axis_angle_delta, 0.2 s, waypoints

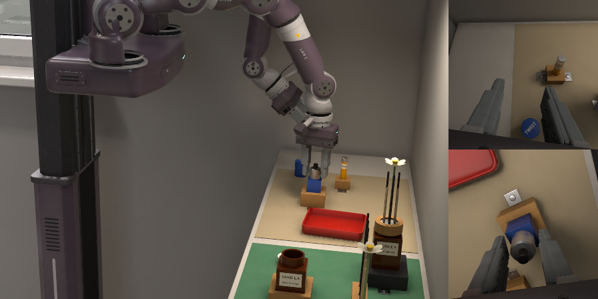R 510 -6 939, 1 0 -100, -97 25 -1, 38. L 487 194 1004, 74 1 -67, -13 -98 -16, 45. Base. Camera 571 -1777 1596, -15 93 -33, 99 17 2

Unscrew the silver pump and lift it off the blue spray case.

right position: 0.0 0.0 0.0; rotation: 0.01 0.02 -1.00 28.0
left position: 0.0 0.0 0.0
base: 0.0 0.0 0.0
